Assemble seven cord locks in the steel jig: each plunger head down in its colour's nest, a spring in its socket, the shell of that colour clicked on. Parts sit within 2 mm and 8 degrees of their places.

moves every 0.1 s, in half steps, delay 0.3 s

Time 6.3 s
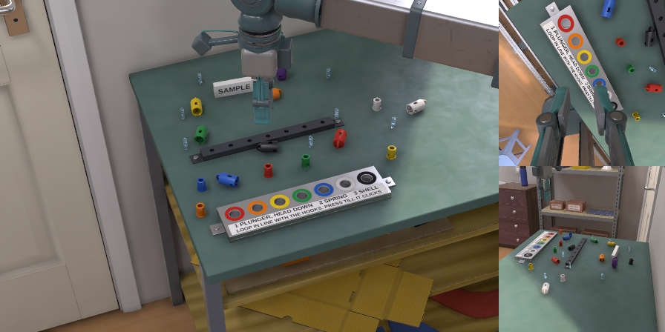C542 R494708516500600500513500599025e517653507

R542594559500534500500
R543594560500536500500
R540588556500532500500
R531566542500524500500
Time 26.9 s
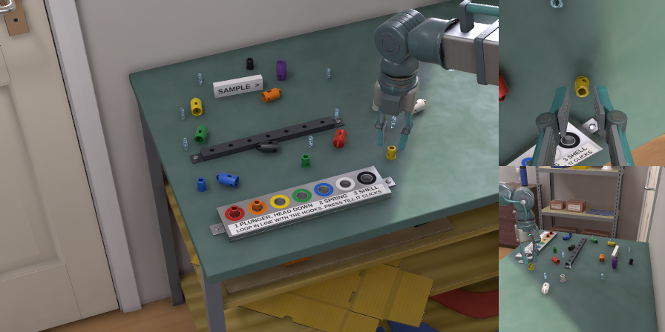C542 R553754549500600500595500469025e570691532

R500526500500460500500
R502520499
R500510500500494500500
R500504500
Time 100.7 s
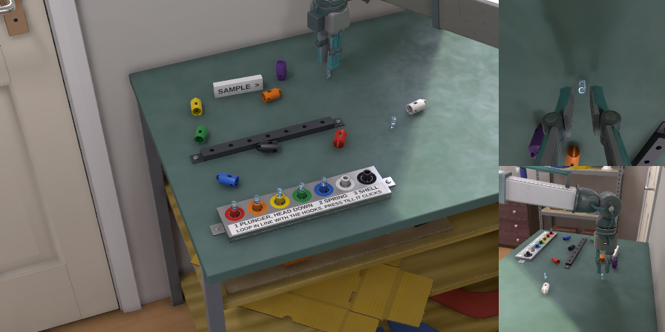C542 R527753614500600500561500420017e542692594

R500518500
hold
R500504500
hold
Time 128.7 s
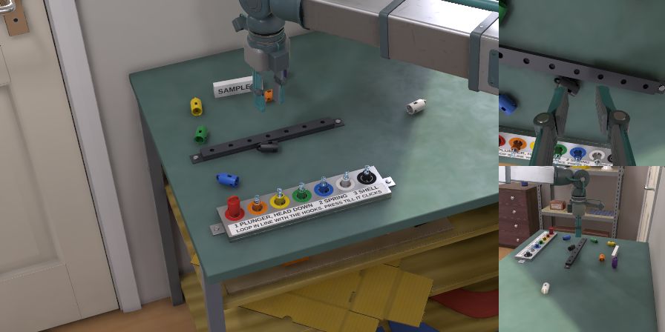C542 R495741567500600500584500555029e515681550

B557528433
B552529437
B545528444
B536524454
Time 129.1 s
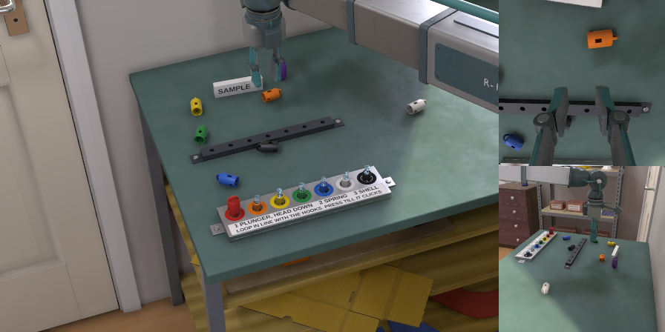C542 R495741586500600500593500537029e510681565

B526519466
B515513478
hold
hold
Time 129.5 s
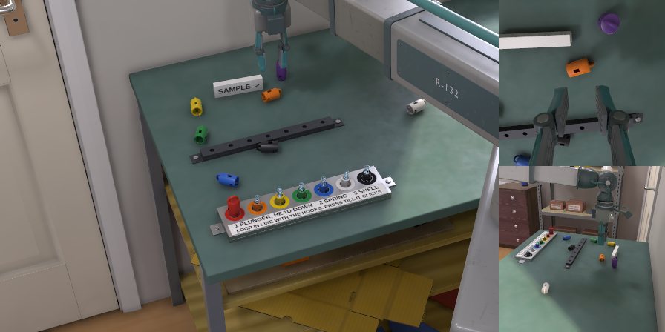C542 R498741597500600500598500522029e510681575

hold
hold
hold
hold
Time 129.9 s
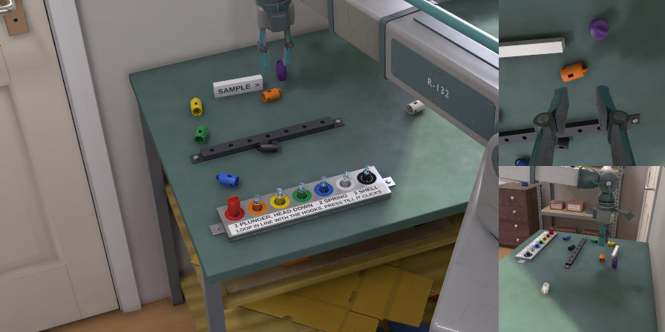C542 R500741599500600500598500519029e511681577

hold
R500500500500494503500
R500500500498484507500
R500500500496462517500
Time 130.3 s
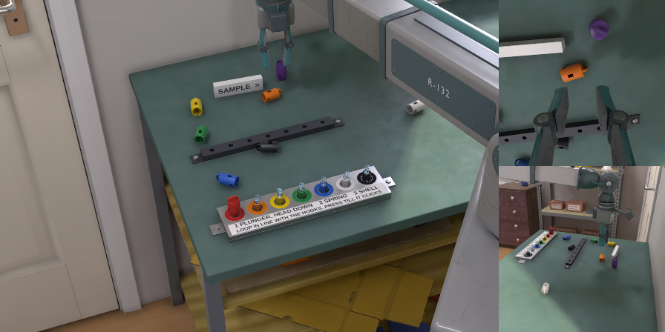C542 R499741599500600500598500519029e511681577

R500500500494440526500
R500500500494420536500
R500502500498408544500
R500502500505402549500
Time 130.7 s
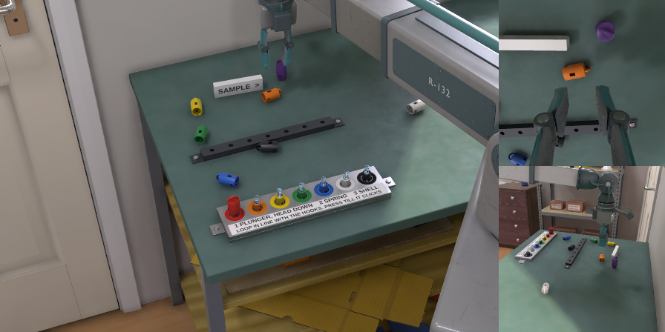C542 R499741598495600498595505531029e513681577

R500504500511400553500
R500512500517400557500
R500522500521404558500
R499536498528406560500
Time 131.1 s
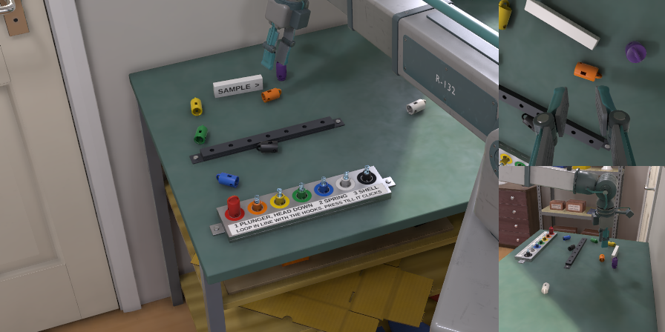C542 R499741598474596489564525572029e522683581

R499546498533410564500
R500552500536418561500
R500550500537430558500
R500538500529448543500
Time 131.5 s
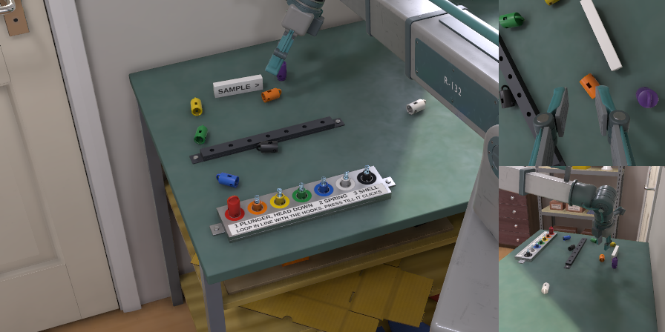C542 R499745598452585480508527596029e533690586

R499526498520466530500
hold
R500506500
hold
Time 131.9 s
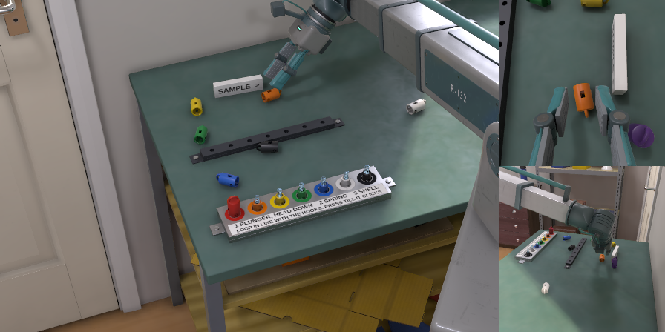C542 R499753598437573473466505594029e541704590

hold
hold
R497510500503492500500
R495522497503486500500
R495530497503486500500
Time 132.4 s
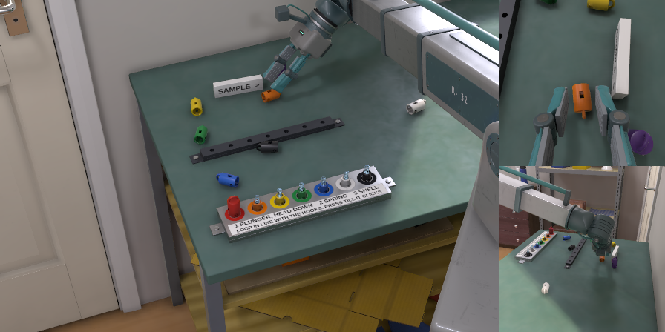C542 R499754598435571472462500592029e542707591

R496532498
R500528500500496500500
R500522500
R501514502
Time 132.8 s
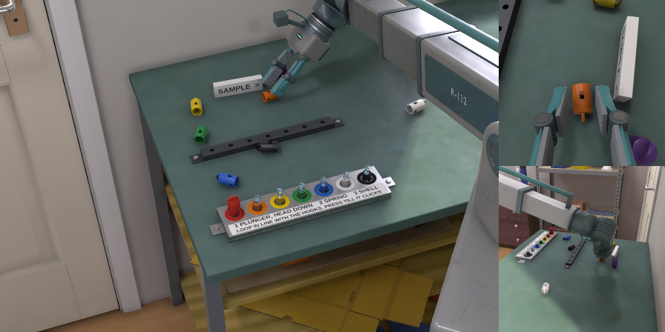C542 R498757598436571470456499590029e541709592

hold
R500502500
hold
hold
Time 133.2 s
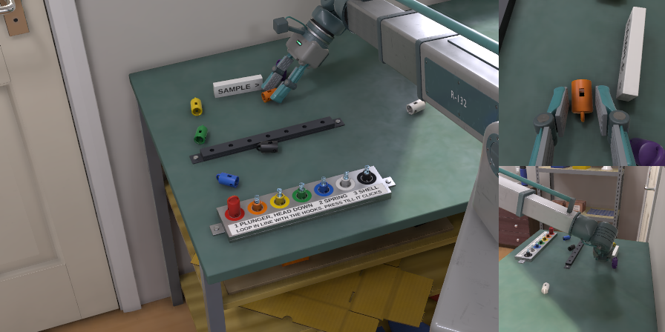C542 R498760598437571469455499589029e541713593

R500500500500500500471
hold
hold
hold
hold
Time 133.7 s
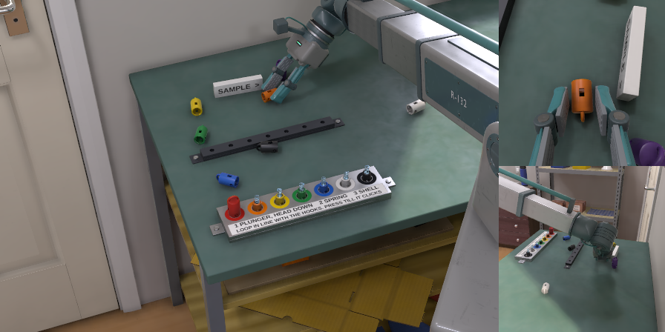C542 R498761598437571469455499589025e541713593

hold
R500496500
R499492498
R498474486502500493500
R496452464506500482500
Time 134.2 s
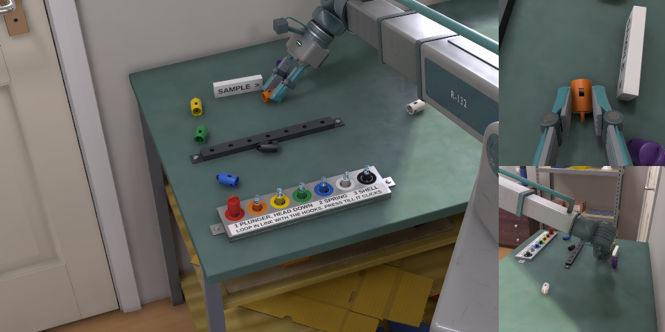C542 R498761598437571469455499589021e541713593

R491430434511502467500
R488414403517502452500
R484410380523504441500
R484416367525504434500
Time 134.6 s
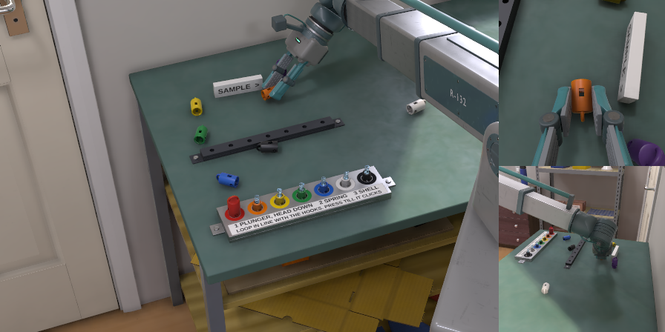C542 R498757596439573469455500589021e539709590

R482436362527504433500
R482460362527504433500
R480480362528504431500
R481492361528504431500
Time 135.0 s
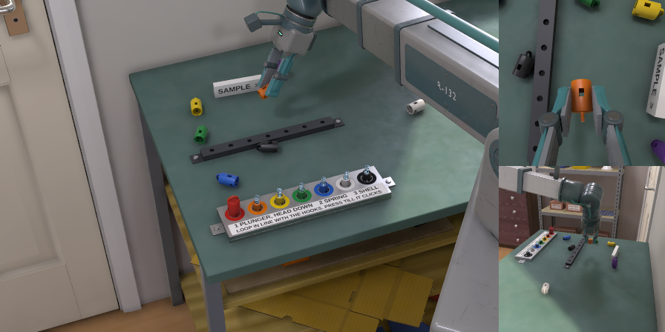C542 R496743578464591479457503590021e526688568

R480500362529504433500
R482508362529506433500
R482518362529506433500
R482528362529504433500
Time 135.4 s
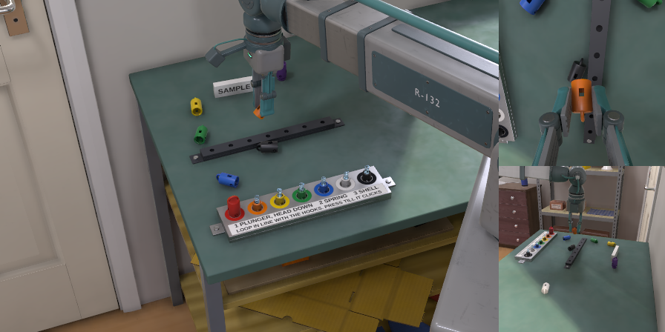C542 R493738556501600495461505592021e507679539

R481532367529504436500
R482534374527504440500
R485530397524504451500
R490522427517502464500
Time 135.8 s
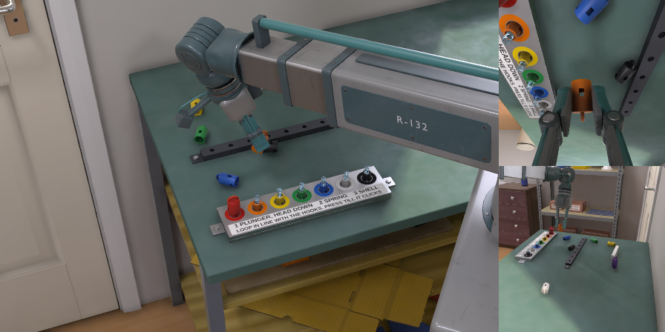C542 R490741533538592511465504594021e488684512

R496512459509502479500
hold
R499502493
hold
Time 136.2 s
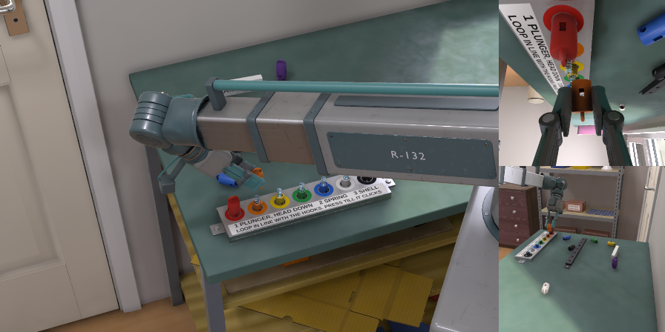C542 R487746515563574522467500594021e473697492

hold
hold
R500510500
R500520500500498497500
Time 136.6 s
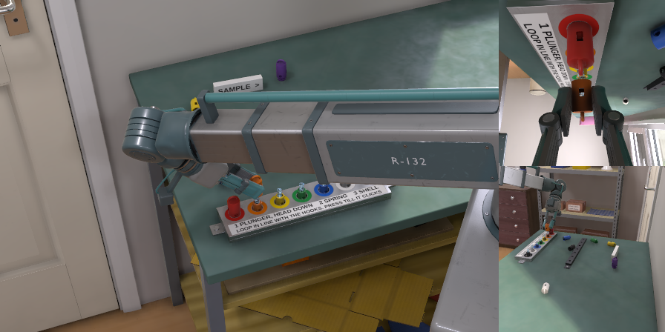C542 R487747512567571523468500595021e471699490

R500530500
R500534500
R500532500
R500528500
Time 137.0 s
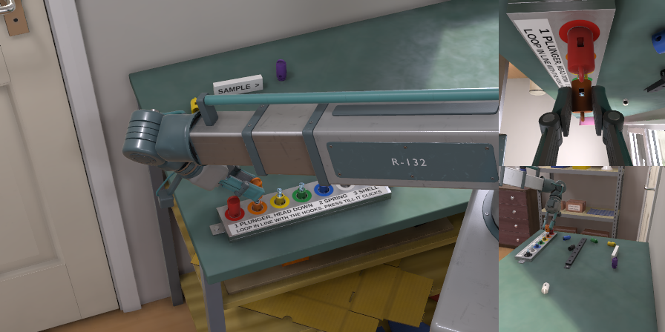C542 R487748512567571523467500594021e471700490

R500522500
R500516500
R500510500
hold
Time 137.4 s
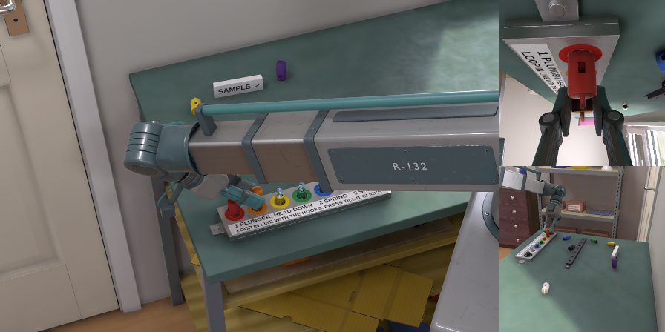C542 R487753512567570524467500594021e470705489

hold
hold
R500500500500500500510
R500500500500500500508
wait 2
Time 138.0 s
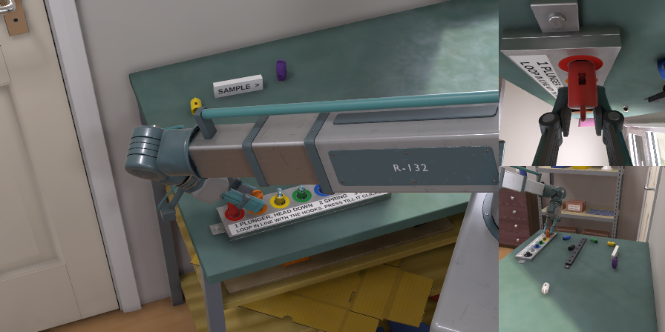C542 R487755512567570524467500594021e470707490

hold
hold
R500498500
R500492500
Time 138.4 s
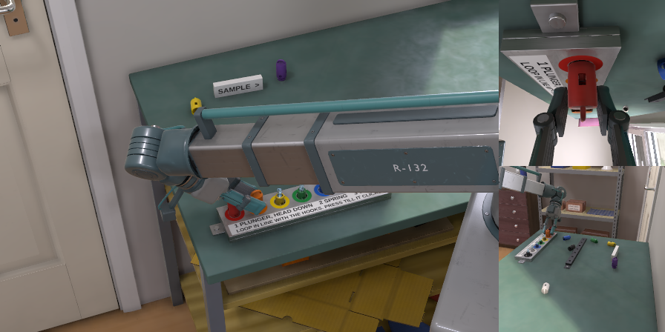C542 R487755512567570524467500594029e470707489

R500476503
R500454503498500501500
R495440515494494502500
R487436534484486506500
R475448566472474511500
R462466601459462517500
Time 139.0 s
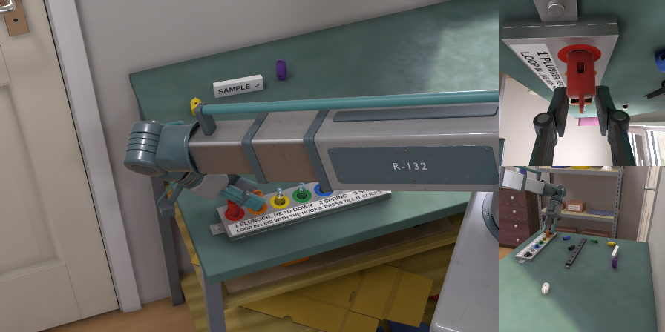C542 R487752513567570523467500594029e470704490

R455484626453450522500
R448492639450442524500
R446496643451438526500
R445498645454434529500
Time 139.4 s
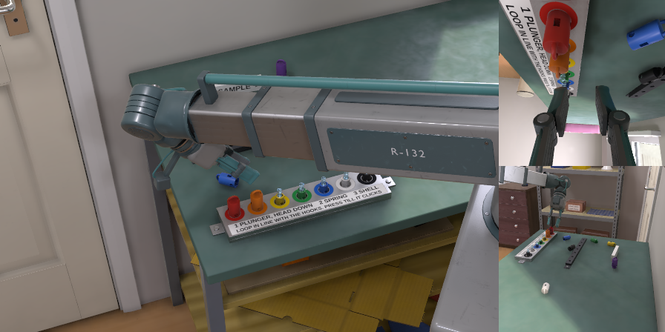C542 R484743521561577521456510589029e471694498

R446504646458432531500
R447514645462430532500
R447528645466430534500
R447542645469428534500
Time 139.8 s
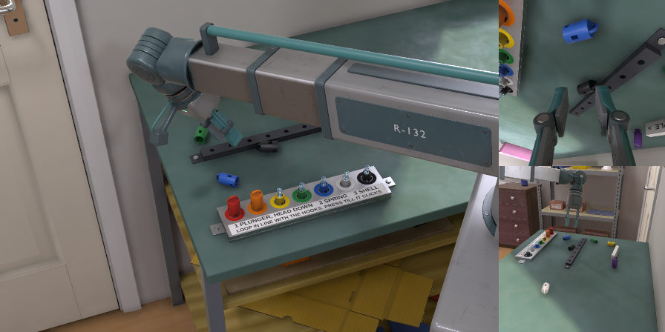C542 R475742544543589514427524564029e470687522

R448552642475428535500
R451554634479432534500
R459546609486444530500
R473534576491460521500
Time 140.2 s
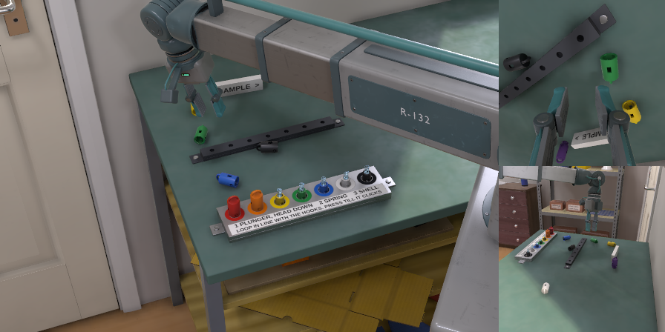C542 R466746568521598507405518526029e472686547

R484520543496476514500
hold
hold
hold
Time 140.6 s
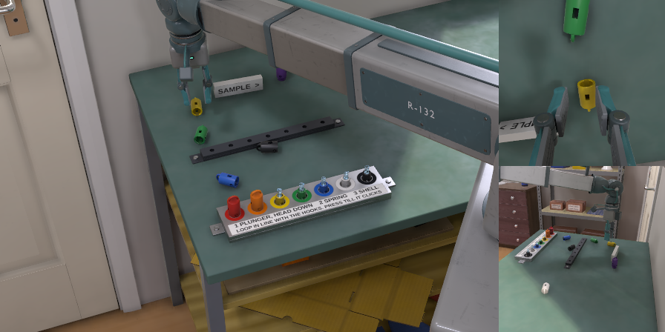C542 R459753587503600500400503492029e473692568

R500500500
hold
R500502500
R500510500
R497522500
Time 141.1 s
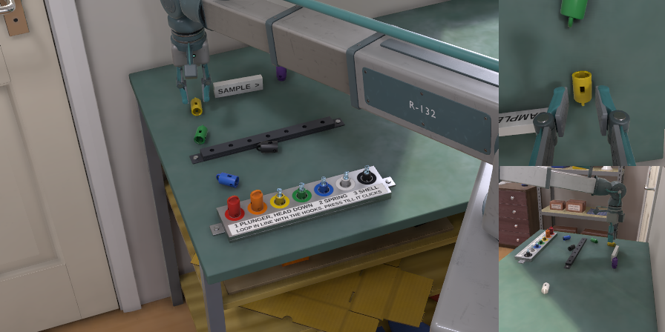C542 R458755589500600500401500487029e474693570

R497530500
R498530501
R500526500
R500522500
hold
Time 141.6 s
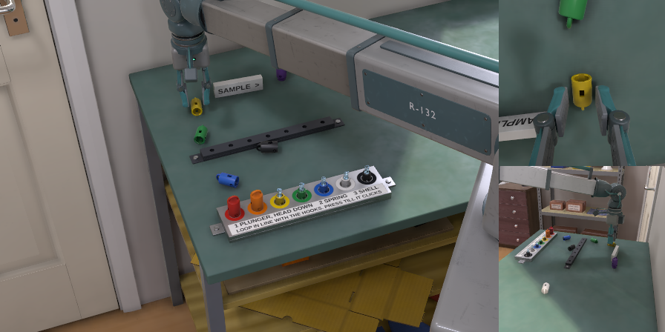C542 R458757589500600500401500487029e474696570

hold
hold
hold
R500500500502502499471
